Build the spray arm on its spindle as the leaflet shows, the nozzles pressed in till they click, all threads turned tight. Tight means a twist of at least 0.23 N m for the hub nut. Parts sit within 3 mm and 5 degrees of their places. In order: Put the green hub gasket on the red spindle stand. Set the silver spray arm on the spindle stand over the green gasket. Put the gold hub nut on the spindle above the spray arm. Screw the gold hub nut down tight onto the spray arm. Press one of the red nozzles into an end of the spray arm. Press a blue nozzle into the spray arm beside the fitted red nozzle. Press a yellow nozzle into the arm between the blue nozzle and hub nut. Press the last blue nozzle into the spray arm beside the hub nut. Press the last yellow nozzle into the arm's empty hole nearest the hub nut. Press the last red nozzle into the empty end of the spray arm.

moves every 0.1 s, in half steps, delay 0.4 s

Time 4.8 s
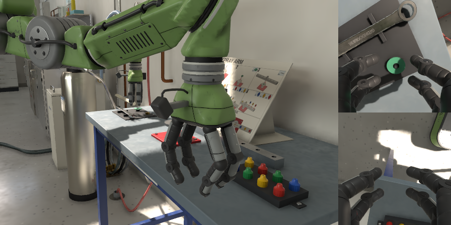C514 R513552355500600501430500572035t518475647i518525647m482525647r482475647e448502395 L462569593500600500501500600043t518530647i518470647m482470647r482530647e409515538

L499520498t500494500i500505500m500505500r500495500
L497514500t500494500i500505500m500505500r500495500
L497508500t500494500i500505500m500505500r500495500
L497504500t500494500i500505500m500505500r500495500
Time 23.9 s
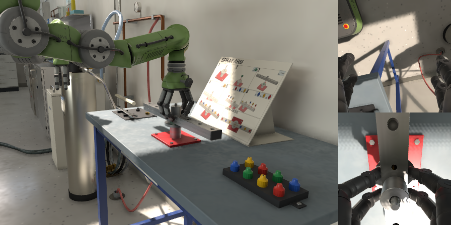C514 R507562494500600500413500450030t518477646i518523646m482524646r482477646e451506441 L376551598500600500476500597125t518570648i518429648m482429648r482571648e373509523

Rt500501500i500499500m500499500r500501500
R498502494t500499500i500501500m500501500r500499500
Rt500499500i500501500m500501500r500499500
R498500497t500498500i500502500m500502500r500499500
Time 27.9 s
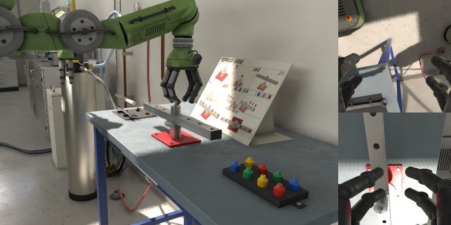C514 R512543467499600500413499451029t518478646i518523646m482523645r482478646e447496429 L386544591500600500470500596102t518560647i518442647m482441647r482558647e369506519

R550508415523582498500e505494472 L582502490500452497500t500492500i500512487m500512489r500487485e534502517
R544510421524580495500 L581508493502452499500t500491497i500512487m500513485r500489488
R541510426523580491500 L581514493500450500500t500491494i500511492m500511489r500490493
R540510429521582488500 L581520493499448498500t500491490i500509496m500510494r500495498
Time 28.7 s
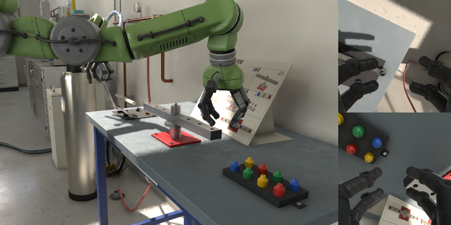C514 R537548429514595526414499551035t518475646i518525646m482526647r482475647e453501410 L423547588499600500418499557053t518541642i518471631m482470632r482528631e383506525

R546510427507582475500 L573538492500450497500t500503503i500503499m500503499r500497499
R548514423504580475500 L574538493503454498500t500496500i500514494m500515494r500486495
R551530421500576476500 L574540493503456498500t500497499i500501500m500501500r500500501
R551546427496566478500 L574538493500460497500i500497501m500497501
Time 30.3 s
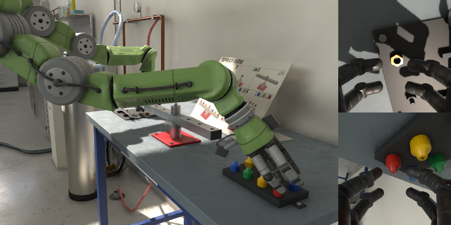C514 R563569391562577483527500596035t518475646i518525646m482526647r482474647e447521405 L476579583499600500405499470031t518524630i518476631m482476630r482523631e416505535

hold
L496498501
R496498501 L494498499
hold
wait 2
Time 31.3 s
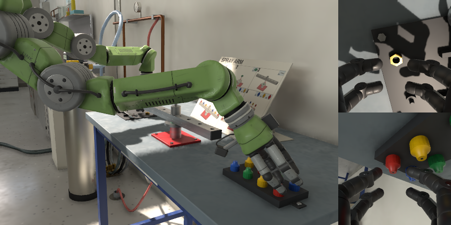C514 R563569391562577483527500596035t518475646i518525646m482526647r482474647e447524405 L476579583500600500405500470031t518524630i518476631m482476630r482523631e416506535

L497510500500498500500t500499500i500505500m500505500r500495500
L497508500t500499500i500505500m500505500r500495499
Lt500497500i500505500m500505500r500494500
Lt500502500i500500501m500505500r500495500
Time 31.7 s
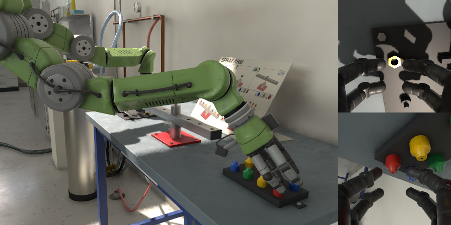C514 R563569391562577483527500596035t518475646i518525646m482526647r482474647e447524405 L475581583500600500408500461020t518517630i518481631m482481630r482519631e415507535

Lt500502500i500499500m500505500r500495500
Lm500505500r500495500
Lm500505500r500495500
Lm500505500r500495500
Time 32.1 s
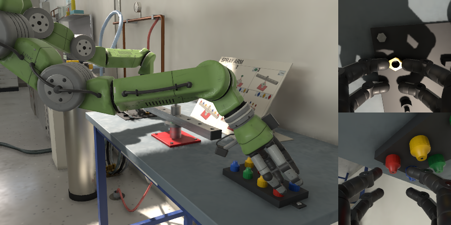C514 R563569391562577483527500596035t518475646i518525646m482526647r482474647e447524405 L475582583500600500408500460014t518516631i518486631m482486630r482512631e415507535

Lt500498500m500502500r500499500
L497498500t500495499i500504498m500503498r500497498
L497492500t500493498i500508497m500506496r500494496
L497482500
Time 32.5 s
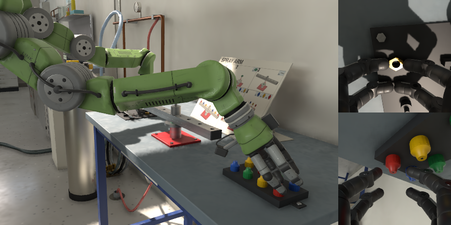C514 R563569391562577483527500596035t518475646i518525646m482526647r482474647e447524405 L475582583500600500408500460017t518518630i518485630m482492630r482507631e415507535

L499470498t500495498r500494497
L499460496
L501442484
L504432465500498500500
L514434433500496500500
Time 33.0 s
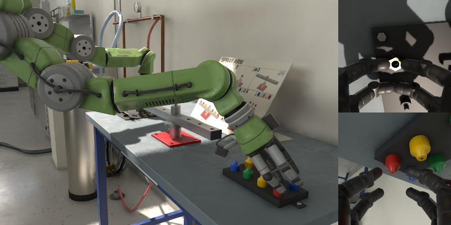C514 R563569391562577482527500596035t518475646i518525646m482526647r482474647e447524405 L475581583500600500408500460012t518515631i518486630m482493630r482505630e415507535

L521444406498494501500
L523450392498492501500
L524454389500490503500
L525458388500490503500
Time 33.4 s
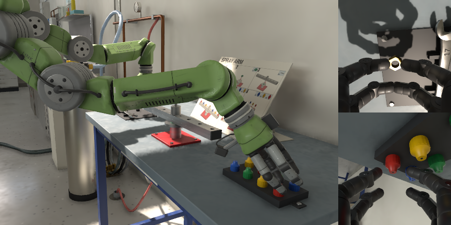C514 R563569391562577482527500596035t518475646i518525646m482526647r482474647e447524405 L475569579500600500409500460012t518515631i518486630m482493630r482505630e414508532

L530464387498490501500
L535470388498490501500
L541476389498492501500
L546482390497492500500
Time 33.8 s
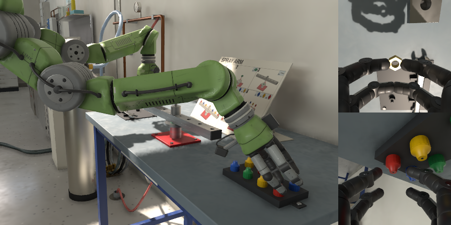C514 R563569391562577482527500596035t518475646i518525646m482526647r482474647e447524405 L480558558500600501411501454012t518515631i518486630m482493630r482505630e413511521

L546488390497492500500
L546488393500492500500
L545490398500492500500
L537496411
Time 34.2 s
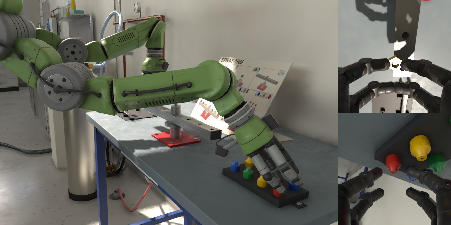C514 R563569391562577482527500596035t518475646i518525646m482526647r482474647e447524405 L488552533500600501414500448012t518515631i518486630m482493630r482505630e417510510

L530500429499498498500
L520502449
L511502467
L504500485
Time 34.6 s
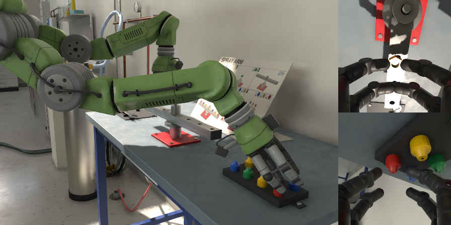C514 R563569391562577482527500596035t518475646i518525646m482526647r482474647e447524405 L499550510499600501418500443012t518515631i518486630m482493630r482505630e425507501

hold
hold
L497498502499500498500
hold
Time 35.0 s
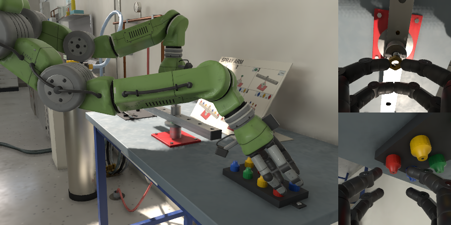C514 R563569391562577483527500596035t518475646i518525646m482526647r482474647e447524405 L504550498499600500418499442012t518515631i518486630m482493630r482505630e429505495

hold
L496502501
L496504501
L496504501
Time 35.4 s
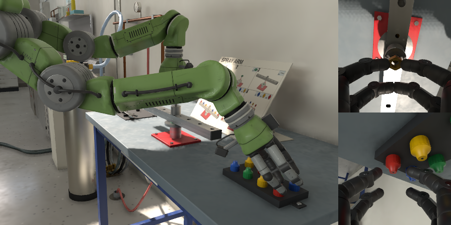C514 R563569391562577483527500596035t518475646i518525646m482526647r482474647e447524405 L505550497500600500418500442012t518515631i518486630m482493630r482505630e429505495

L496504501
L496504501
L496504501
L498502501500510500500
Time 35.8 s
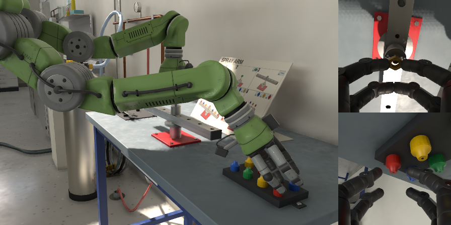C514 R563569391562577483527500596035t518475646i518525646m482526647r482474647e447524405 L505551497500600500418500442012t518515631i518486630m482493630r482505630e429505495

L500500503500526500500
L504500505500546500500
L508500504500568500500
L511498505500590500500
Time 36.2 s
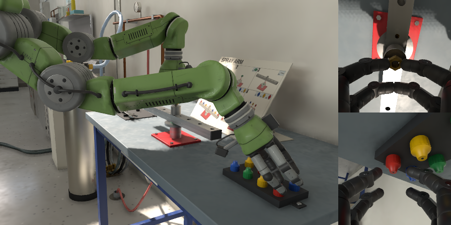C514 R563569391562577483527500596035t518475646i518525646m482526647r482474647e447524405 L504552497500600500418500442012t518515631i518486630m482493630r482505630e429506495

L514498502499606498500
L515500497499612498500
L513500493500614500500
L510498490500614500500
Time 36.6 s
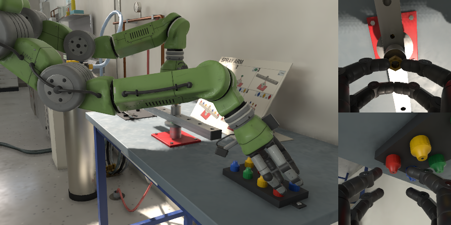C514 R563569391562577483527500596035t518475646i518525646m482526647r482474647e447524405 L506552498500600500404500473012t518515630i518486630m482493630r482505630e430504495

L509498489499614498500
L507500485500614497500
L503498483500614497500
L497498482500614500500
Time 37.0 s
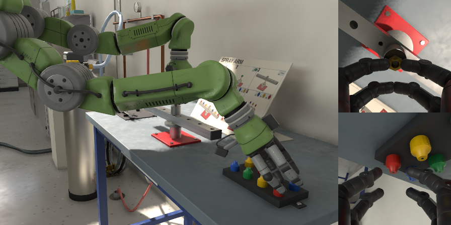C514 R563569391562577483527500596035t518475646i518525646m482526647r482474647e447524405 L509552497500600500414500552012t518514630i518486630m482493630r482505630e433499495

L495500484500614500500
L491500484500614500500
L487498485499614498500
L483498487499614498500
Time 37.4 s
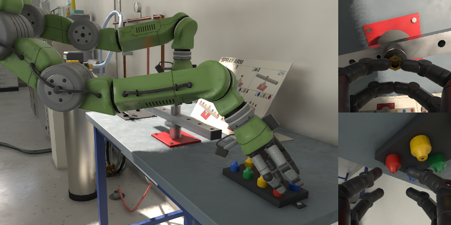C514 R563569391562577483527500596035t518475646i518525646m482526647r482474647e447524405 L512552494500600500483500599012t518514630i518486630m482493630r482505630e434496494

L481500491500614500500
L481500494500614500500
L479500498500614500500
Re503498500 L478500504500616500500e484488502
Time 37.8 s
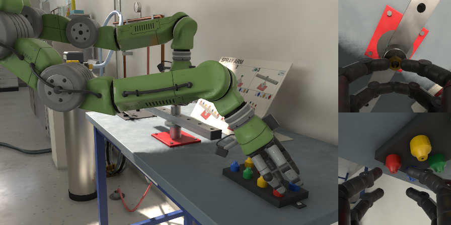C514 R563569391562577483527500596035t518475646i518525646m482526647r482474647e447524405 L511552490500600500564500577012t518514630i518486630m482493630r482505630e433495492

L479500505500616500500
L481500508500614500500
L482498513500614500500
L486498515498614501500
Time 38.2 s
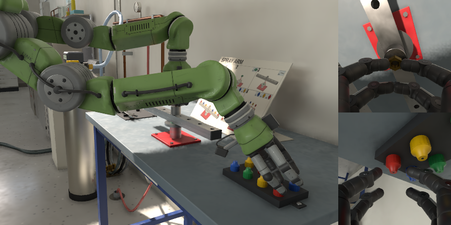C514 R563569391562577483527500596035t518475646i518525646m482526647r482474647e447524405 L507553489500600500600500502012t518514631i518486630m482493630r482505630e429494491

L490500517498614501500
L494500519500614500500e499492508
L497500520500612500500e501498509
L500500517500604500500e506500508
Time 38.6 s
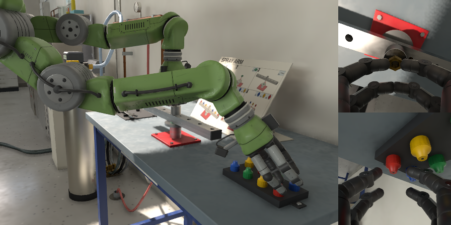C514 R563569391562577483527500596035t518475646i518525646m482526647r482474647e447524405 L503552490500600500567500425012t518515631i518486630m482493630r482505630e426492492

L501500514500588500500e507496507
L501498509500554500500
hold
hold
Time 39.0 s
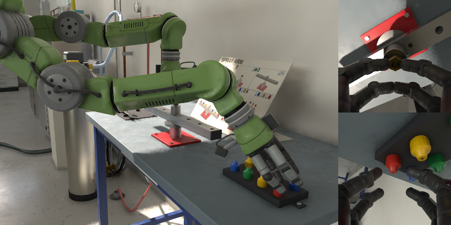C514 R563569391562577483527500596035t518475646i518525646m482526647r482474647e447524405 L502553494500600500488500401012t518515631i518486630m482493630r482505630e425490494

hold
L497500500500492500500t500498499i500504499m500503499r500497499
L498500497500480500500t500501500i500501500m500501500r500499500
L497500492500450500500i500499500m500499500r500501500
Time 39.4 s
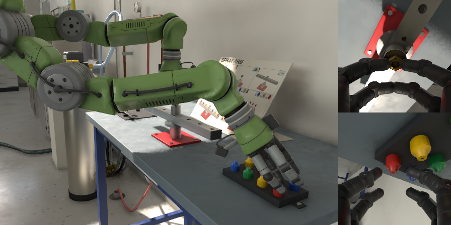C514 R563569391562577483527500596035t518475646i518525646m482526647r482474647e447524405 L503553496500600500448500415012t518515631i518486630m482493630r482505630e426490494

L496500488500420500500t500501500i500498500m500498500r500502500
L494500485500400500500t500502499i500497499m500498499r500502499
L497498482500390500500t500502499i500497499m500497499r500503499
L500498483500384500500t500506500i500494500m500490500r500510500
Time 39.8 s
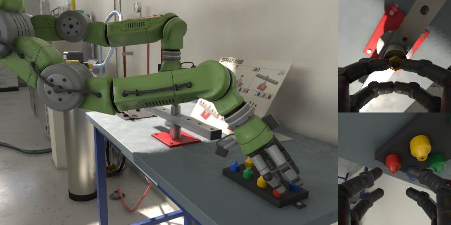C514 R563569391562577483527500596035t518475646i518525646m482526647r482474647e447524405 L503553496500600500454500411013t518515631i518486631m482493630r482506630e426490494

L505498484500382500500t500503500i500494500r500511501
L509498489500382500500t500500501i500497500
L512498489500384500500t500498500i500501500
L514498492500384500500i500503500
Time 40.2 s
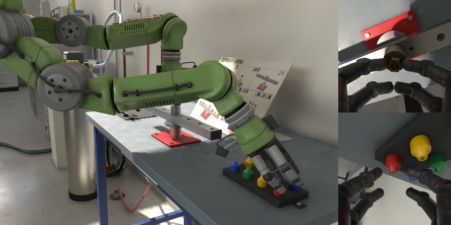C514 R563569391562577483527500596035t518475646i518525646m482526647r482474647e447524405 L503553492500600500522500402019t518518630i518483630m482491630r482508630e425494493

L515498497502384499500
L514498502502384499500
L514498505500382500500
L513498511499382498500
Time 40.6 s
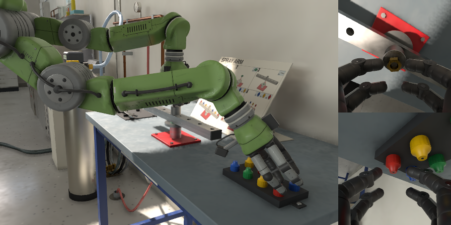C514 R563569391562577483527500596035t518475646i518525646m482526647r482474647e447524405 L505553489499600500589500455025t518520631i518478630m482482630r482518631e428496491

L511498512500384500500
L508498514500384500500
L505498516502384499500
L500498520502382499500
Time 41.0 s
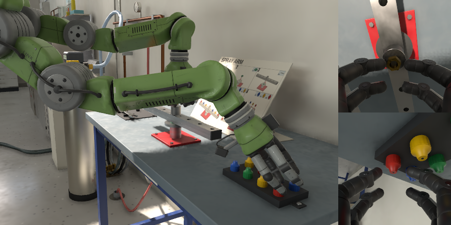C514 R563569391562577483527500596035t518475646i518525646m482526647r482474647e447524405 L509553489499600500592501540022t518519631i518481630m482482630r482519631e432496491

L497498520500382500500
L494498519500384500500
L488498518500384500500
L485498516500384500500
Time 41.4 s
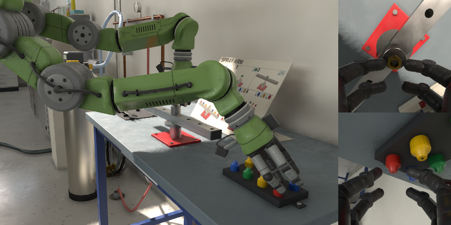C514 R563569391562577483527500596035t518475646i518525646m482526647r482474647e447524405 L512553492500600500528500596022t518519631i518481630m482482630r482519631e434497493

L482498513500382500500
L480500510500382500500
L479498505500384500500
L478498501500384500500
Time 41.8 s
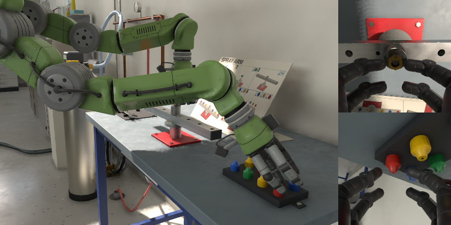C514 R563569391562577483527500596035t518475646i518525646m482526647r482474647e447524405 L511553496500600500444500583022t518519631i518481630m482482630r482519631e434499495

L479498498500384500500
L481500494501392502500
L484498492501404502500
L489498495500442500500
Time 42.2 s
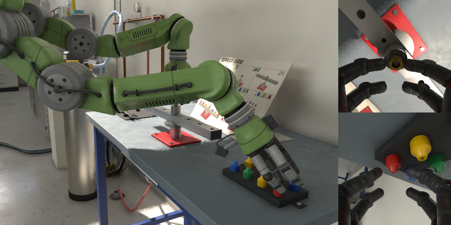C514 R563569391562577483527500596035t518475646i518525646m482526647r482474647e447524405 L508553498500600499400500509022t518519631i518481630m482482630r482519631e431503496

L494498499500480500500
hold
hold
L496498501500502500500t500497500i500502500m500502500r500497500
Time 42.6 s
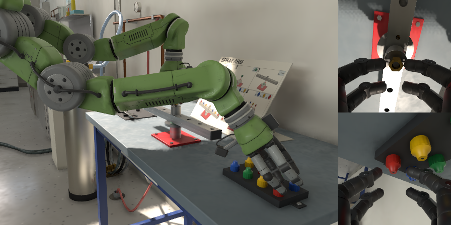C514 R563569391562577483527500596035t518475646i518525646m482526647r482474647e447524405 L504553497500600500425500434022t518519631i518481630m482482630r482519631e429507495

L496498501500504500500t500495500i500505500m500504500r500495500
L497498500500508500500m500504500r500495500
L500498503499516498500t500501500i500505500m500504500r500496500
L502498506499536498500t500498498i500505497m500505498r500494497
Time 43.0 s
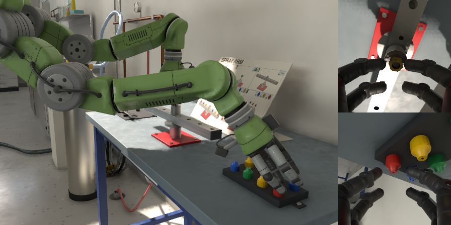C514 R563569391562577483527500596035t518475646i518525646m482526647r482474647e447524405 L504553497500600500431500427022t518519631i518481630m482482630r482519631e429507495

L505500506500558500500t500489493i500517489m500516490r500484489
L509498506500584500500t500481488i500525481m500524482r500476481
L512496506500604500500m500520485r500480485
L515496504499612498500t500483491i500524485m500516491r500484491
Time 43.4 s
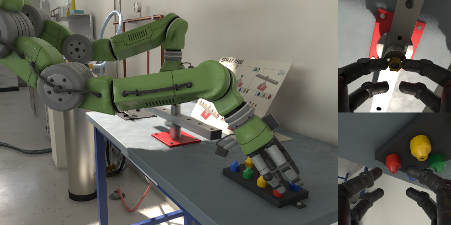C514 R563569391562577483527500596035t518475646i518525646m482526647r482474647e447524405 L504553497500600500426500432016t518516631i518484631m482485630r482514631e429507495

L516494501499614498500t500486492i500521488m500513493r500486493
L515494497499614498500t501488494i500518491m500511495r500489495
L514496492499614498500t501490495i500514492m500507496r500493496
L512496489499614498500t501493496i500510494m500504498r500497498
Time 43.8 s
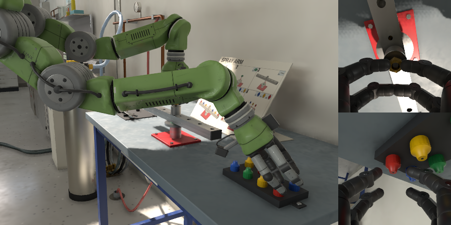C514 R563569391562577483527500596035t518475646i518525646m482526647r482474647e447524405 L506553498499600500401499485011t518514629i518487629m482494625r482505625e431504495

L508498487499614498500t500495497i500508496m500501500r500499500
L505498484500614497500t499496498i500506497m500499501r500502501
L500498483500614500500t499497499i500505498m500498501r500503502
L497498482500614500500t500498499i500503498m500497501r500503501
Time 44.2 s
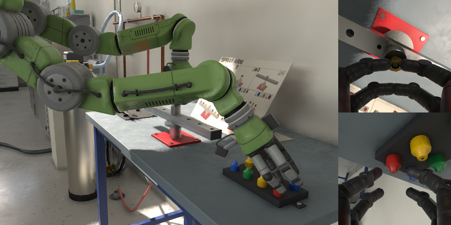C514 R563569391562577483527500596035t518475646i518525646m482526647r482474647e447524405 L510553497499600500424500565011t519514630i518487630m482494627r482505627e434500495

L493498483500614500500m500497501r500503501
L489500485500614500500t500498499i500503499m500497501r500503501
L486500488500614500500
L483498490500614500500t500497499i500506498m500501500r500499500
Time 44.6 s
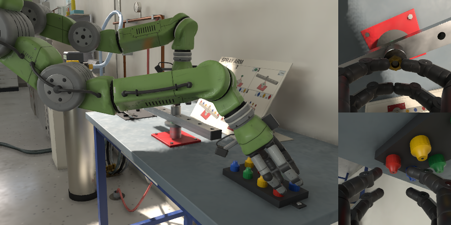C514 R563569391562577483527500596035t518475646i518525646m482526647r482474647e447524405 L512553493500600500500500600012t518515630i518486630m482492628r482507628e435497493

Re503502500 L480500492500614500500t500496498i500509496m500503498r500496498e486494498
L478500496498614501500i500509495m500504498
L478500501498614501500
L479500505500614500500t500497498i500507496m500501500
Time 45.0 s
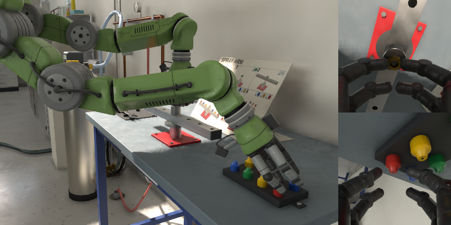C514 R563569391562577483527500596035t518475646i518525646m482526647r482474647e447524405 L510553490500600500576500566014t518514630i518484631m482489629r482510629e433497492

L481498508500614500500i500507497m500499501r500500501
L484498512500614500500t500498499r500501501
L486498515500614500500i500506497
L490498517500614500500m500499500
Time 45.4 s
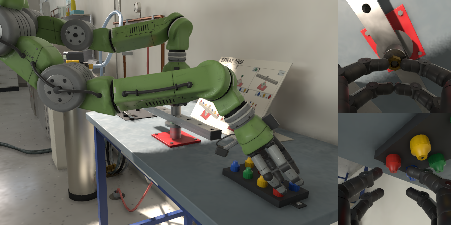C514 R563569391562577483527500596035t518475646i518525646m482526647r482474647e447524405 L506553489500600500599500486013t518514630i518485630m482492627r482507627e429496491

L493498517498614501500i500505498m500498501r500502501
L497498520500616500500t500499500
L500498520500614500500
L502500516500604500500t500498499
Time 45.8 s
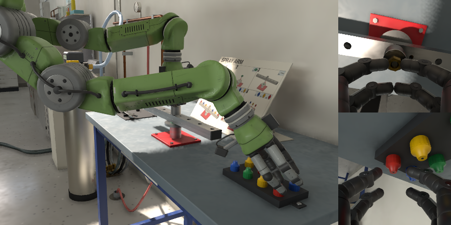C514 R563569391562577483527500596035t518475646i518525646m482526647r482474647e447524405 L503553491500600500554500416013t518514630i518485631m482491628r482507628e426496492

L504500512500588500500m500501500r500499500
L502498506500552500500t500496498i500505497m500501499r500499499
L500498503500518500500i500506497m500502499r500498499
hold
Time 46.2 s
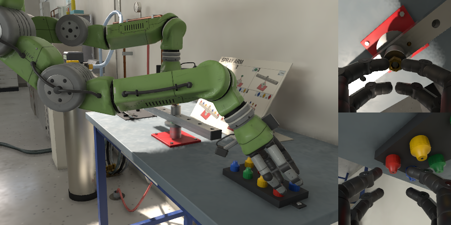C514 R563569391562577483527500596035t518475646i518525646m482526647r482474647e447524405 L503553495500600500472500404013t518515631i518486630m482490629r482509629e425492494

Lt500497498i500504498m500499500r500501500
Lt500498499i500503499m500499500r500501500
L497498500500492500500t500499500i500501500
L496498498500480500500t500501500i500499500
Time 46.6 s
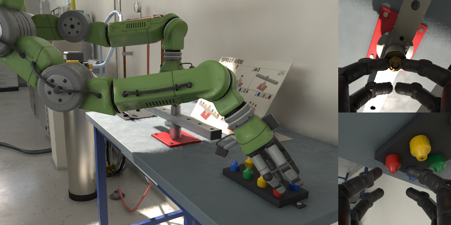C514 R563569391562577483527500596035t518475646i518525646m482526647r482474647e447524405 L504553496500600500435500424013t518515631i518486630m482490629r482508629e426490495

L493500493500450500500t500501500m500499500r500501500
L490500490500422500500t500502499i500498499m500498500r500502500
L492498486500402500500t500503500i500497500m500497500r500503500
L495498484500392500500t500504500i500495500m500495500r500505500
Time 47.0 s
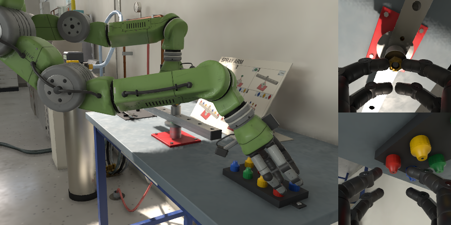C514 R563569391562577483527500596035t518475646i518525646m482526647r482474647e447524405 L504553496500600500438500421014t518516631i518485631m482490628r482508628e426490495

L497498482500388500500
L501498484500388500500t500501500i500498500
L505498486500390500500i500501500m500497501r500505501
L508500487500390500500t500499500m500497502r500505502
